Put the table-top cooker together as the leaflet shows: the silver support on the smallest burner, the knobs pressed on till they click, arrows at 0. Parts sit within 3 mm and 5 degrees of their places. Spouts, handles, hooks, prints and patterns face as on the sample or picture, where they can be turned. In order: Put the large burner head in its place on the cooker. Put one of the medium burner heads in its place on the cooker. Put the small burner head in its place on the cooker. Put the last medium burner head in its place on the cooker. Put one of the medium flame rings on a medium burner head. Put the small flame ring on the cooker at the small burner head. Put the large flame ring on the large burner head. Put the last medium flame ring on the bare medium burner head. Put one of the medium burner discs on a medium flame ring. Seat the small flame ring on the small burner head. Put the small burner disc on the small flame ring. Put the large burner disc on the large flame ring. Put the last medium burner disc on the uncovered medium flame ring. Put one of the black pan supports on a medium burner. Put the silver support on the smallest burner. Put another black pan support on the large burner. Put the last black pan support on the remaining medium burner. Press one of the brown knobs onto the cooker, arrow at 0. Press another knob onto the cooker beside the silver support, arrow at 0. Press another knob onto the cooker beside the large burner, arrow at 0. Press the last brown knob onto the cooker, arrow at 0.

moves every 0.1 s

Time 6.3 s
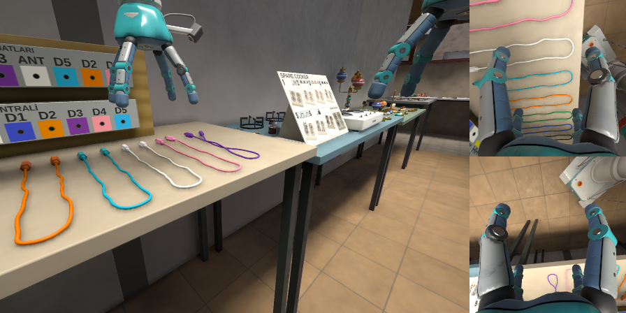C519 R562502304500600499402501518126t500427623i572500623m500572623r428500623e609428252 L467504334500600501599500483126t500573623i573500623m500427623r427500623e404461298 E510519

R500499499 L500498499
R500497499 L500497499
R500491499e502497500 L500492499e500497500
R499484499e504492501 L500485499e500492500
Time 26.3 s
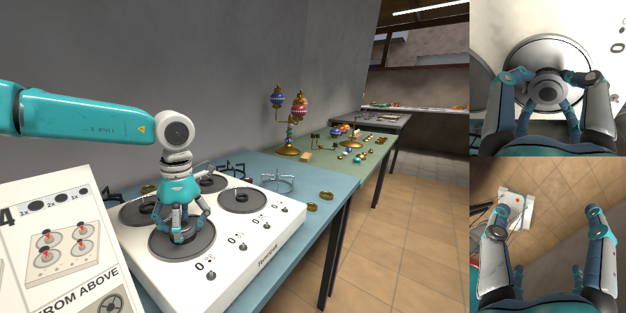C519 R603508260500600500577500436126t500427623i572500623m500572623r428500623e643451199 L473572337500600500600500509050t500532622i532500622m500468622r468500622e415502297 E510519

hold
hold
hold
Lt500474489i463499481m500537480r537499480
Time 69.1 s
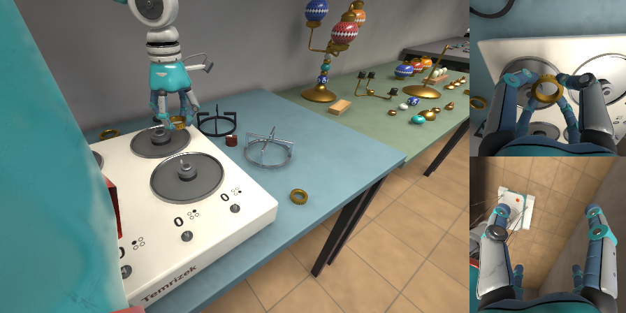C538 R603499185500600500515500401126t500427623i572500623m500572623r428500623e593441113 L467553350500600500598500479039t500525622i526500622m500473622r474500622e410457337 E552538

L463499507
L478499504
hold
hold
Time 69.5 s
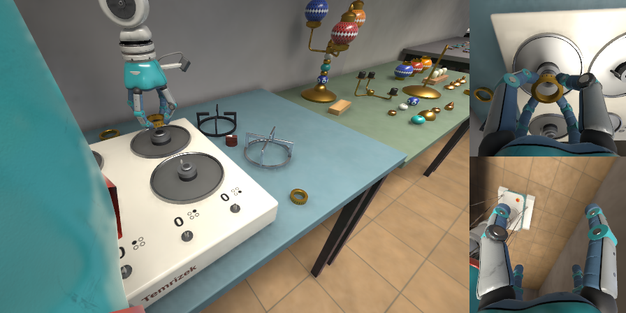C538 R603499185500600500515500401126t500427623i572500623m500572623r428500623e593441113 L457553352500600500598500479039t500525622i526500622m500473622r474500622e407451333 E552538

hold
L500499500
hold
L500500500
hold
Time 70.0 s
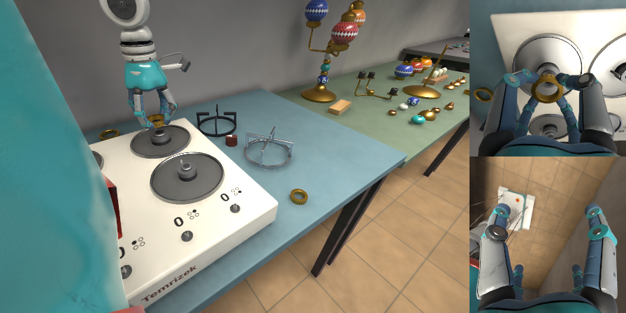C538 R603499185500600500515500401126t500427623i572500623m500572623r428500623e593441113 L457553352500600500598500479039t500525622i526500622m500473622r474500622e407451334 E552538

hold
hold
L500505499
L501511499
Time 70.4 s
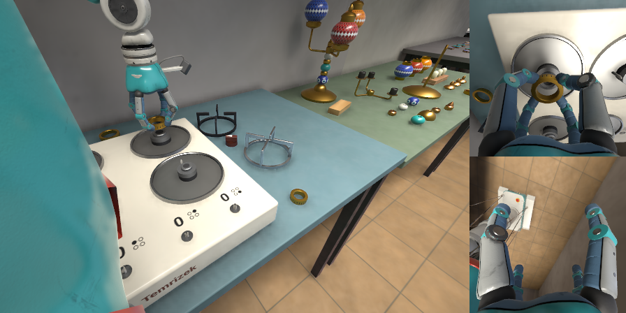C538 R603499185500600500515500401126t500427623i572500623m500572623r428500623e593441113 L457555351500600500598500479039t500525622i526500622m500473622r474500622e407452334 E552538

L501511499
L500507499
L499505500
L499505500
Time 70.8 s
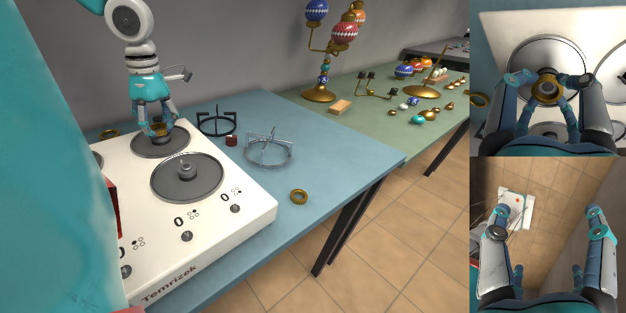C538 R603499185500600500515500401126t500427623i572500623m500572623r428500623e593441113 L457559351500600500598500480039t500525622i526500622m500473622r474500622e407455335 E552538

L500504500
L500503500
hold
L499500499
hold
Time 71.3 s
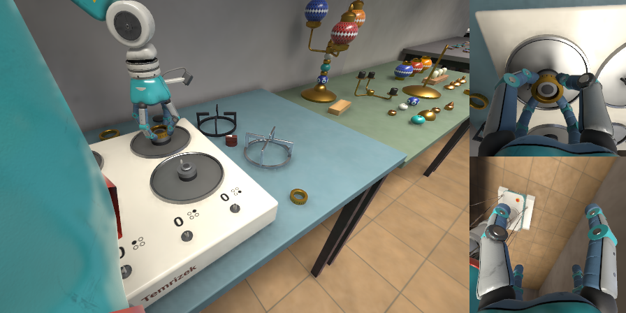C538 R603499185500600500515500401126t500427623i572500623m500572623r428500623e593441113 L457561352500600500598500479039t500525622i526500622m500473622r474500622e408457336 E552538

hold
Lt500482492i475500488m500526488r526500488
Lt500499500i499500500m500501500r501500500
Lt500501500i501500500m500499500r499500500
Lt500502500i502500500m500498500r498500500
Lt500503500i503500500m500497500r497500500
Lt500503500m500497500r497500500
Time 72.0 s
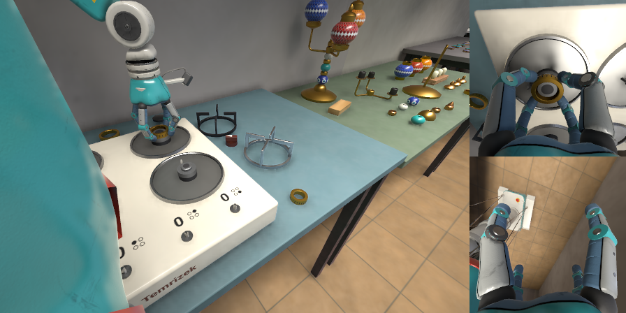C538 R603499185500600500515500401126t500427623i572500623m500572623r428500623e593441113 L457561351500600500598500479046t500529623i530500623m500469623r470500623e408457336 E552538

Li502500500
Lt500502500i502500500m500499500
Lt500502500r499500500
Lt500502500r499500500
L501490500t500501500m500501500r501500500
L502473499
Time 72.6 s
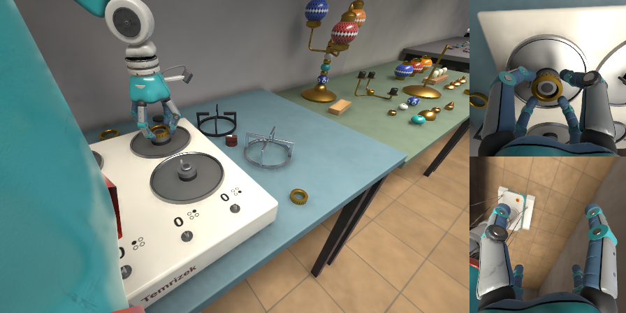C538 R603499185500600500515500401126t500427623i572500623m500572623r428500623e593441113 L457558351500600500598500479051t500532623i532500623m500468623r468500623e407456335 E552538

L513469495t500499500r501500500
L532479486
L545491481
L550499480e521534519
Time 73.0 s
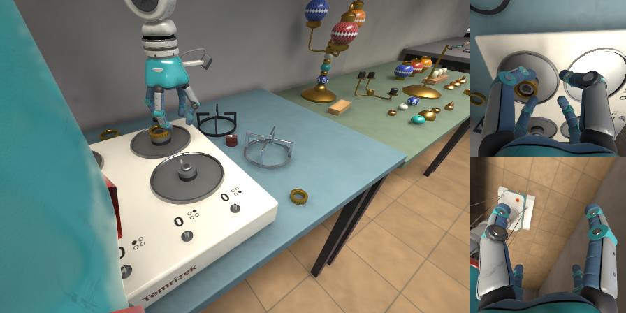C538 R603499185500600500515500401126t500427623i572500623m500572623r428500623e593441113 L472550345500600500598500480049t500531623i532500623m500468623r469500623e410457337 E552538

L551502479e528537520
Re501502500 L550503479e535537519
L549505478
L550505479
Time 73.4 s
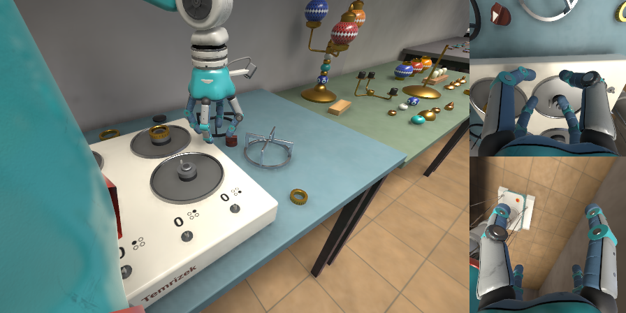C538 R603499185500600500515500401126t500427623i572500623m500572623r428500623e593442113 L494553336500600500598500480049t500531623i532500623m500468623r469500623e425473345 E552538

L550505479
L550505479
L549506478
L549506478
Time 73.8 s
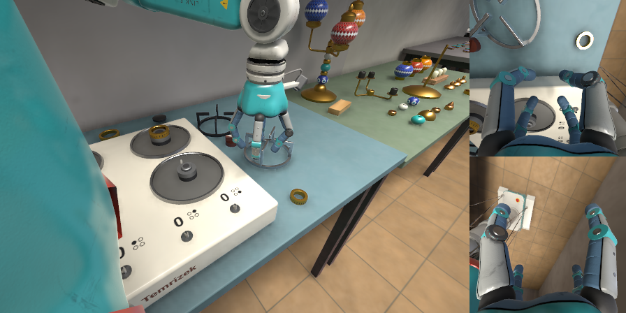C538 R603499185500600500515500401126t500427623i572500623m500572623r428500623e593442113 L517556326500600500598500480049t500531623i532500623m500468623r469500623e446488348 E552538

L548510479
L546516481
L537524484
L523530489
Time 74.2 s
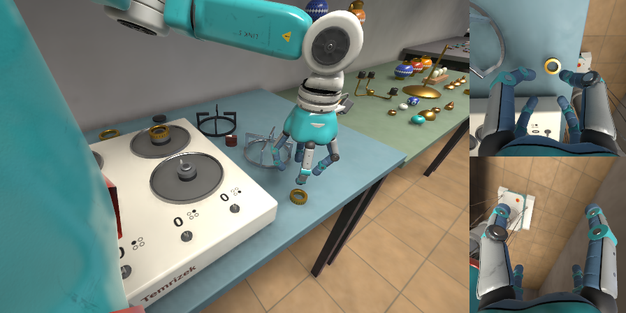C538 R603499185500600500515500401126t500427623i572500623m500572623r428500623e593442113 L535565319500600500598500480049t500531623i532500623m500468623r469500623e466498343 E552538

L510525495
L503512498
hold
hold
hold
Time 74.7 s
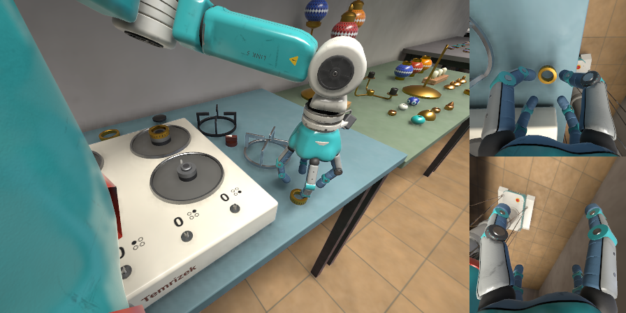C538 R603499185500600500515500401126t500427623i572500623m500572623r428500623e593442113 L537570318500600500598500480049t500531623i532500623m500468623r469500623e470502340 E552538

hold
hold
L499498500
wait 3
L500505500
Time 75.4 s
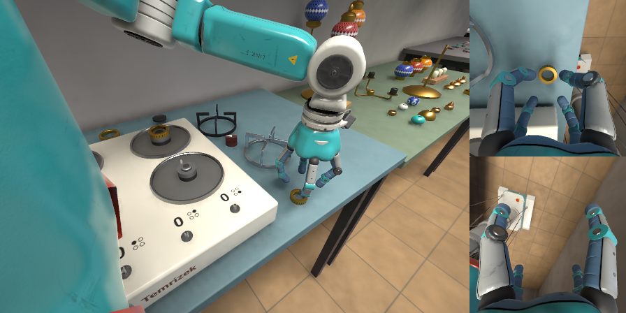C538 R603499185500600500515500401126t500427623i572500623m500572623r428500623e593442113 L537570318500600500598500480049t500531623i532500623m500468623r469500623e469501341 E552538

L500513500
L500519500
L500521500t500498500i497500500m500503500r502500500
L500517500t500493499i491500498m500509498r510500498
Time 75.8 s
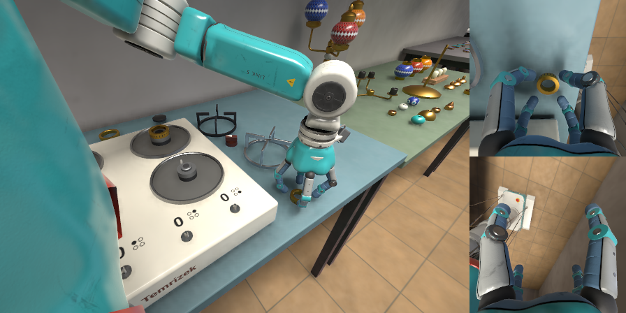C538 R603499185500600500515500401126t500427623i572500623m500572623r428500623e593442113 L537579318500600500598500480047t500530623i531500623m500470623r470500623e470505339 E552538

L499511499t500498500i498500500m500502500r502500500
L499505499t500492498i490500497m500511497r511500497
Lt500502500i502500501m500498501r497500501
Lt500503501m500497501
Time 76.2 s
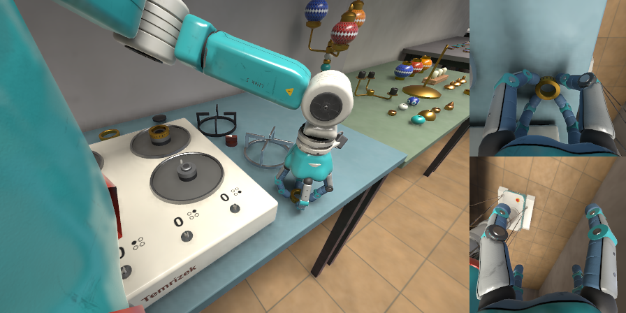C538 R603499185500600500515500401126t500427623i572500623m500572623r428500623e593442113 L537581318500600500598500480038t500526622i526500622m500475622r475500622e470507338 E552538

Lt500497499i495500499m500505499r505500499
Lt500480492i474500488m500526487r527500487
Lt500469482i460500473m500540472r541500472
Lt500470480i460500468m500540468r540500467
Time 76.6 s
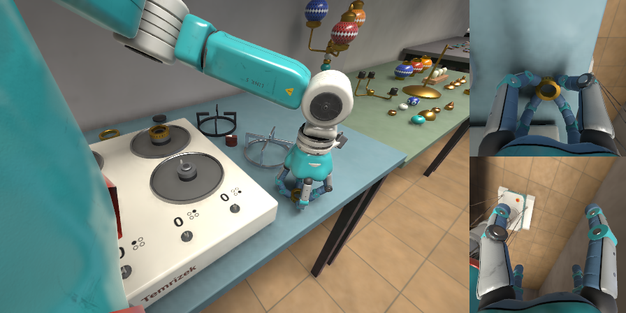C538 R603499185500600500515500401126t500427623i572500623m500572623r428500623e593442113 L537581318500600500598500480029t500522621i522500621m500479621r479500621e470507338 E552538

Li461500469m500539469
Lr539500468
Lm500538470
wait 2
L500485500
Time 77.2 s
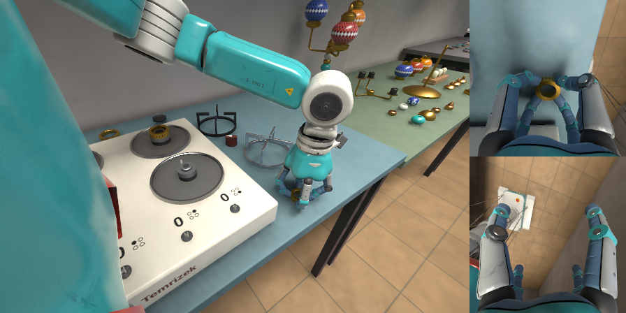C538 R603499185500600500515500401126t500427623i572500623m500572623r428500623e593442113 L537581318500600500598500480029t500522621i522500621m500479620r479500621e470507338 E552538

L499469500
L496459501
L490457502
L479460504
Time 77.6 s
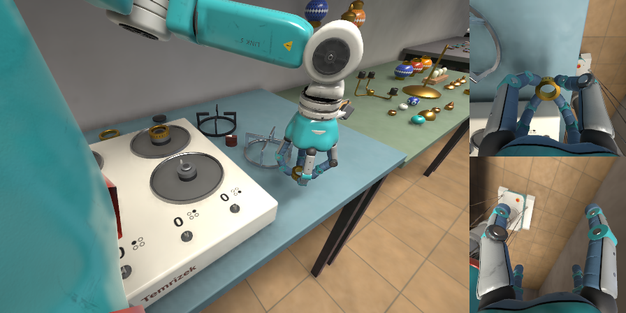C538 R603499185500600500515500401126t500427623i572500623m500572623r428500623e593442113 L534563319500600500598500480029t500522621i522500621m500479620r479500621e467499342 E552538

L468467507
L460475508
L457481509
L455486509
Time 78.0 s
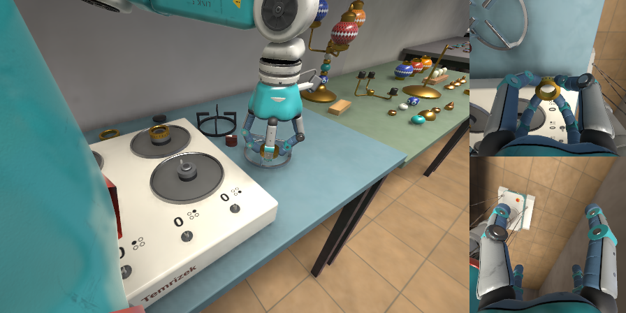C538 R603499185500600500515500401126t500427623i572500623m500572623r428500623e593442113 L516553323501600500598500480029t500522621i522500621m500479620r479500621e451490347 E552538

L455488509
L455489510
L455489510
L460491508
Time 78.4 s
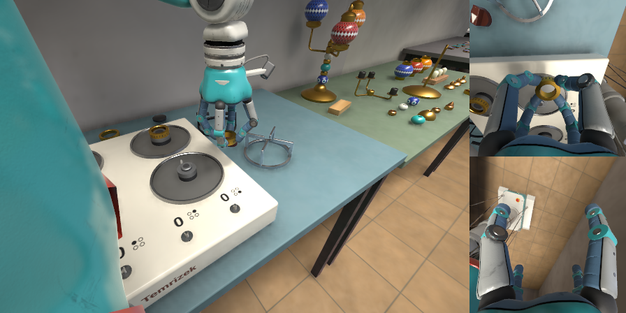C538 R603499185500600500515500401126t500427623i572500623m500572623r428500623e593442113 L496549327500600500598500480029t500522621i522500621m500479620r479500621e431479347 E552538

L468492506
L482495504
hold
L500499500
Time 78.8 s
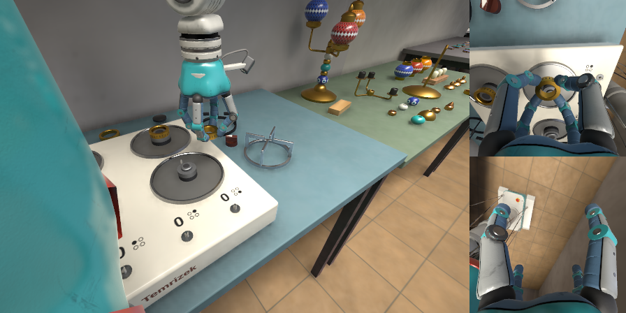C538 R603499185500600500515500401126t500427623i572500623m500572623r428500623e593442113 L490548329500600500598500480029t500522621i522500621m500479620r479500621e423472345 E552538

hold
B499500500
B490500497
B476500492
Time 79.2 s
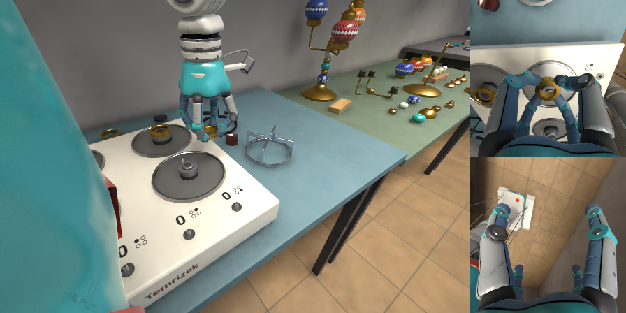C538 R603499185499600500515500401126t500427623i572500623m500572623r428500623e594442113 L490548328500600500598500480029t500522621i522500621m500479620r479500621e423472344 E552538

B464500487
B460500485
L498498499 B465500485
B477499488
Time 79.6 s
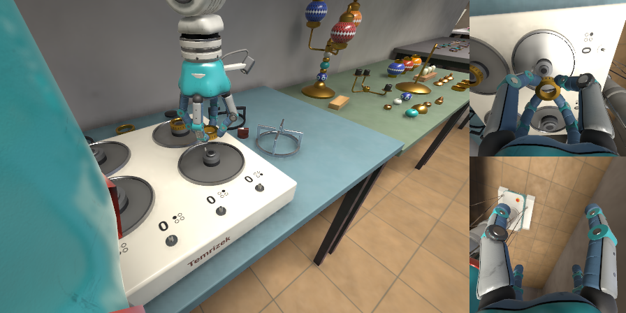C538 R603498185500600501515501401126t500427623i572500623m500572623r428500623e596442115 L490548329500600501598500480029t500522621i522500621m500479620r479500621e425472346 E552538

hold
hold
hold
hold
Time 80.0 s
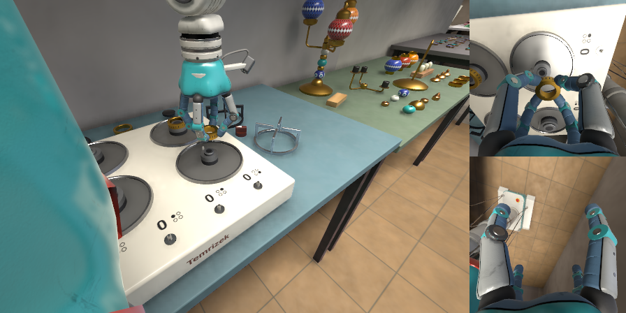C538 R603499185500600500515500401126t500427623i572500623m500572623r428500623e593442113 L490548329500600500598500480029t500522621i522500621m500479620r479500621e423472344 E552538

hold
hold
hold
hold
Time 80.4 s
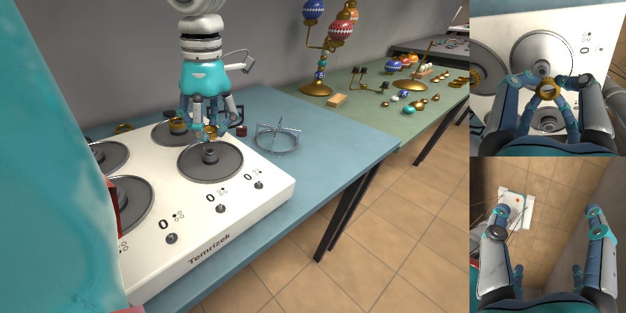C538 R603499185500600500515500401126t500427623i572500623m500572623r428500623e593442113 L490548329500600500598500480029t500522621i522500621m500479620r479500621e423472345 E552538

hold
L498502505500498500500 B500500500
L498507510500495500500
L498512508500494500500
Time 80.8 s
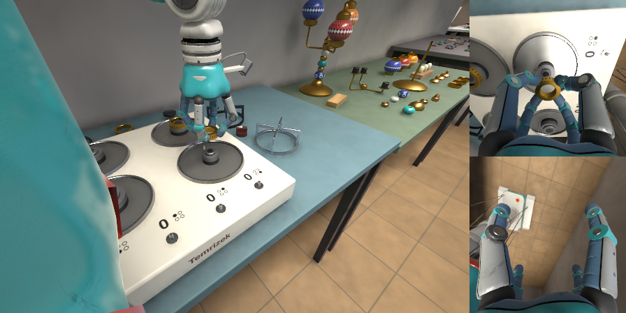C538 R603499185500600500515500401126t500427623i572500623m500572623r428500623e593442113 L490550331500600500599500484029t500522621i522500621m500479620r479500621e423472345 E552538

L499514504500495500500
L499508501500497500500
L499502500
hold
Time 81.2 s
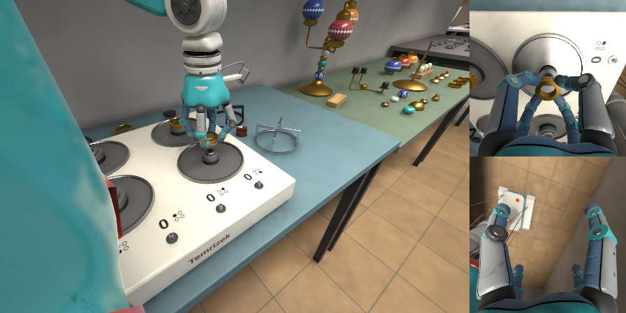C538 R603499185500600500515500401126t500427623i572500623m500572623r428500623e593442113 L489554332500600500599500488029t500522621i522500621m500479620r479500621e423475344 E552538

hold
L500504499
L500510499
L500510499
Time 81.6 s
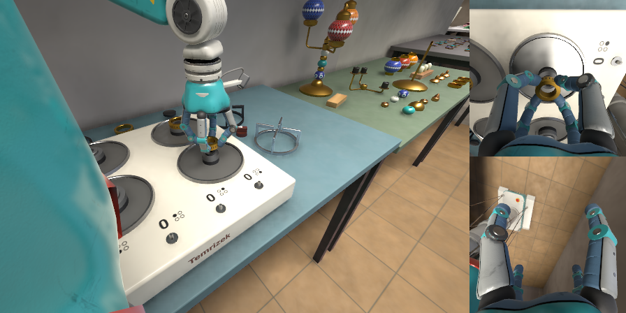C538 R603499185500600500515500401126t500427623i572500623m500572623r428500623e593442113 L489557332500600500599500488029t500522621i522500621m500479620r479500621e423477345 E552538

L500507500
L499506499
L499505499
L499504500
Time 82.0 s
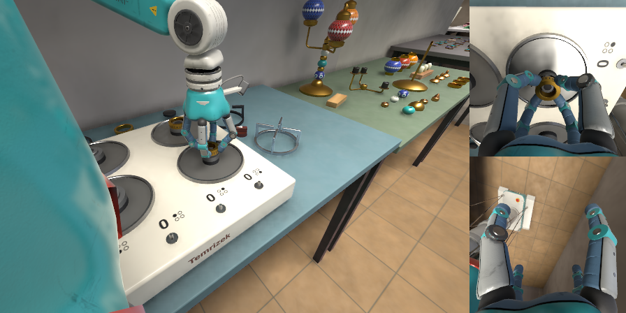C538 R603499185500600500515500401126t500427623i572500623m500572623r428500623e593442113 L489560332500600500599500488029t500522621i522500621m500479620r479500621e424479344 E552538

L500503500
L500502500
hold
hold
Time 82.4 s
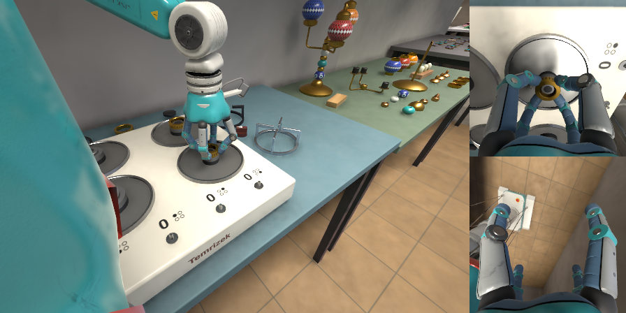C538 R603499185500600500515500401126t500427623i572500623m500572623r428500623e593442113 L489561332500600500599500488029t500522621i521500621m500479620r479500621e424480344 E552538

Lt500477486i468499478m500531480r532499478
Lt500492497i487500495m500512496r513500495
L499496499t500501500i501500500m500499500r499500500
L499483500t500502500i502500500m500499500r498500500
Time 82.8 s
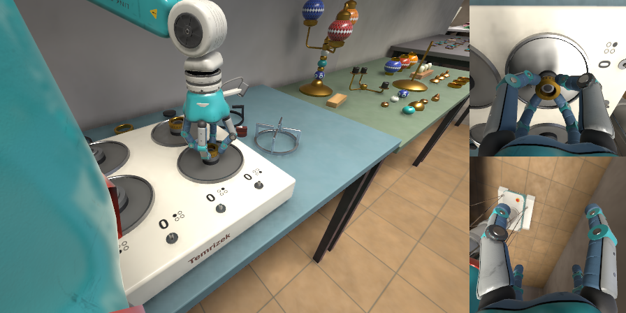C538 R603499185500600500515500401126t500427623i572500623m500572623r428500623e593442113 L489560332500600500599500488033t500524622i523500622m500477622r477500622e424479344 E552538

L496469503t500503500i502500500m500498500r498500500
L482472513t500503500i503500500m500497500r497500500
L467482524t500514501i514500501m500485501r485500501
L458492531t500515501i516500501m500483501r483500501
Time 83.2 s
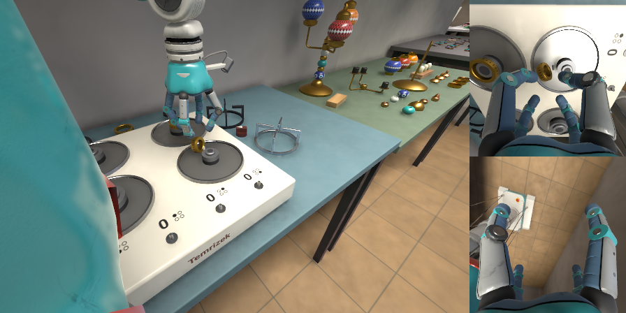C538 R603499185500600500515500401126t500427623i572500623m500572623r428500623e593442113 L479550339500600500599500488050t500533622i531500622m500469622r469500622e416467342 E552538

L457497532t500512501m500486501
L457500531i508500501
L457501532t500503500m500496500
L457502532r498500500
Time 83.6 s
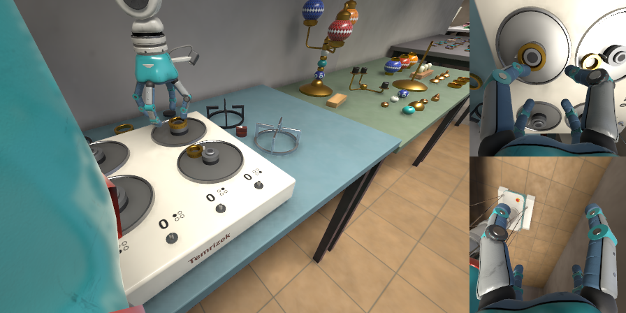C538 R603499185500600500515500401126t500427623i572500623m500572623r428500623e593442113 L460550354500600500599500488069t500542623i542500623m500459623r459500623e408453335 E552538

L457503531t500501500i501500500
L457504531
L457505532
L457506532500500500500
